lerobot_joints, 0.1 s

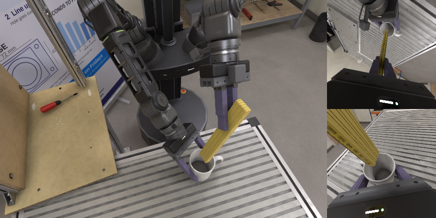R joints 3 32 7 100 32 9 111, 696 -97 949, 64 40 -66, 53 -85 0, 78. L joints -21 35 22 69 125 -58 -112, 678 -50 1173, 67 -11 -74, -17 94 -29, 17. Torso joints 529. Camera 873 -242 1581, -57 11 -82, 27 96 -5
{"right_j1.pos": 3.5, "right_j2.pos": 32.3, "right_j3.pos": 6.6, "right_j4.pos": 100.1, "right_j5.pos": 32.4, "right_j6.pos": 8.7, "right_j7.pos": 110.7, "right_grip.pos": 71, "left_j1.pos": -21.2, "left_j2.pos": 35.4, "left_j3.pos": 22.2, "left_j4.pos": 68.9, "left_j5.pos": 125.2, "left_j6.pos": -57.6, "left_j7.pos": -112.2, "left_grip.pos": 15, "t1.pos": 529.1}

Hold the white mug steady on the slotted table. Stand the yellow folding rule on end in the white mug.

{"right_j1.pos": 3.4, "right_j2.pos": 32.3, "right_j3.pos": 6.5, "right_j4.pos": 100.1, "right_j5.pos": 32.4, "right_j6.pos": 8.7, "right_j7.pos": 110.7, "right_grip.pos": 57, "left_j1.pos": -20.4, "left_j2.pos": 35.0, "left_j3.pos": 22.2, "left_j4.pos": 71.1, "left_j5.pos": 125.0, "left_j6.pos": -55.5, "left_j7.pos": -110.9, "left_grip.pos": 0, "t1.pos": 529.1}
